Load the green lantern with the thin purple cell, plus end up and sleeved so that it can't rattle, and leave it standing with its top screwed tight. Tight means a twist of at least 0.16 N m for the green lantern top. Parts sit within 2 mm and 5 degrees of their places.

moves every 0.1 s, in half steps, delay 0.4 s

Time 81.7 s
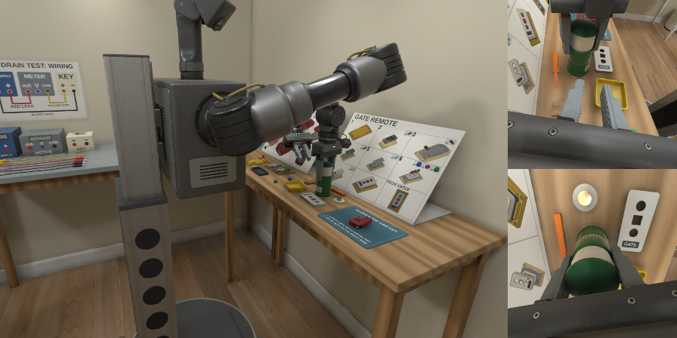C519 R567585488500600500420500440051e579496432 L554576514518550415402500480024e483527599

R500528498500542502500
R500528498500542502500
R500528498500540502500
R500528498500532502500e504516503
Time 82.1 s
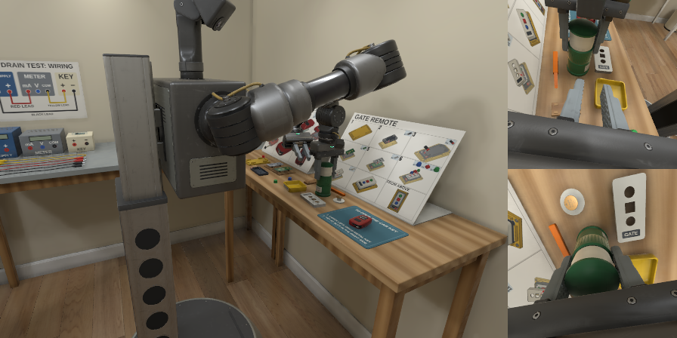C519 R567585488500600500407500464051e579494432 L554576514518550415402501480024e483527599

R500528500500524502500e502510502
R504502501500494500500e500500500
Re505508497
hold
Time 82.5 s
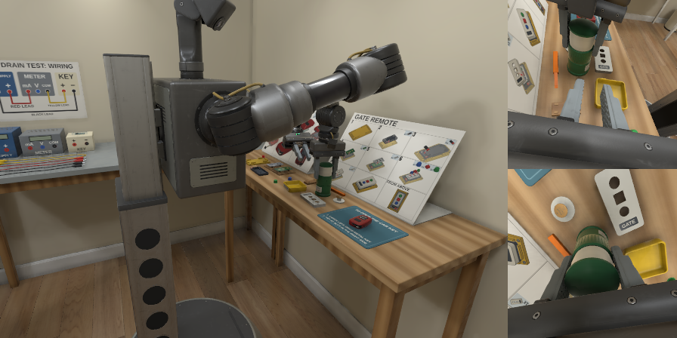C519 R567585488500600500400500490051e579496432 L554576514518550415402500480024e483527599

hold
hold
R500502500500500500515
hold
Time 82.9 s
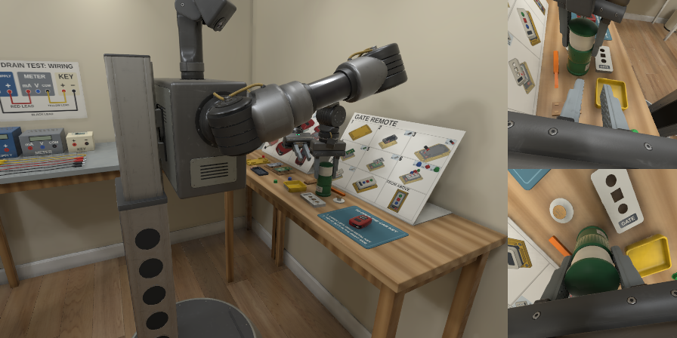C519 R568585488500600500400500493051e579496431 L554576514517550415402500480024e483527599

hold
hold
R498492500
R498470500e486460498
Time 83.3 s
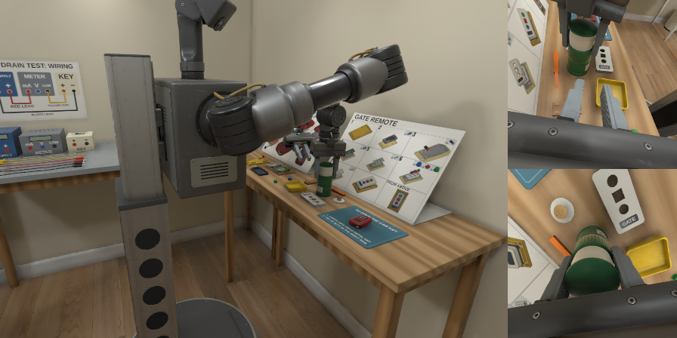C519 R568585488500600500400500492051e579496431 L554576514517550415402500480024e483527599

R500442500e477434494
R500410500e470418487
R498392500e460410483
R500390500e458414483
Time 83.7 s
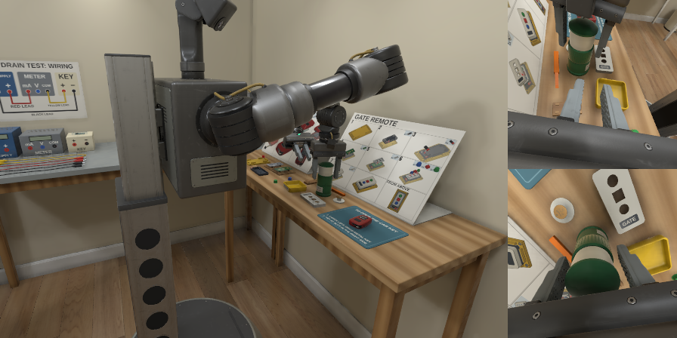C519 R567584488500600500400500492066e579494431 L554576514517550415402500480024e483527599

R500404500e464432486
R500426500
R500452498
R500476498
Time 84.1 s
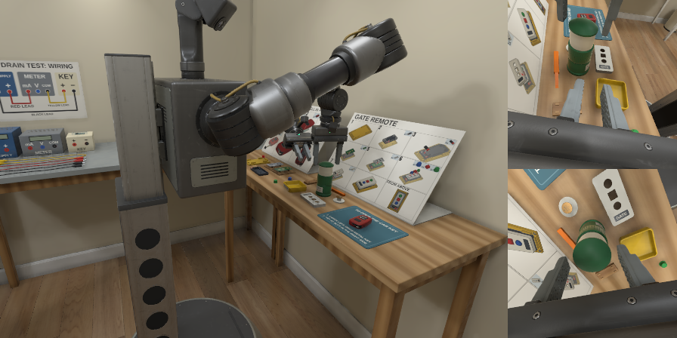C519 R567567488500600500400500492066e571476428 L554576514517550415402500480024e483527599

hold
hold
hold
hold
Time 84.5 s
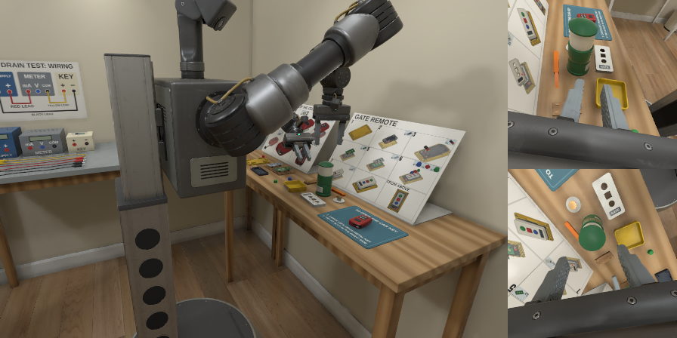C519 R567554488500600500400500492066e568470427 L554576514517550415402500480024e483527599

hold
R500502500
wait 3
R500500500
hold
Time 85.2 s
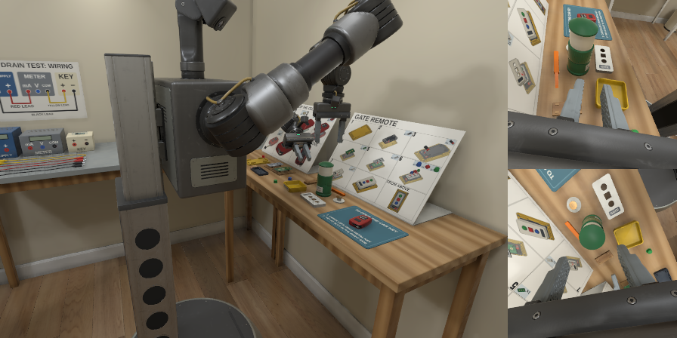C519 R567553488500600500400500492066e568470427 L554576514517550415402500480024e483527599

hold
hold
hold
hold
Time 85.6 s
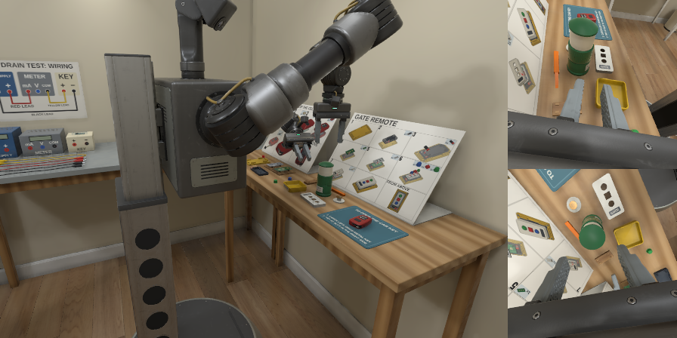C519 R567553488500600500400500492066e568470427 L554576514517550415402500480024e483527599

hold
hold
hold
hold
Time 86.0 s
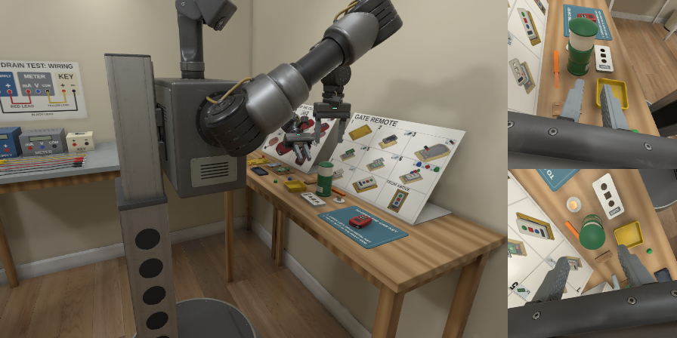C519 R568553488500600500400500492066e568470427 L554576514517550415402500480024e483527599

done
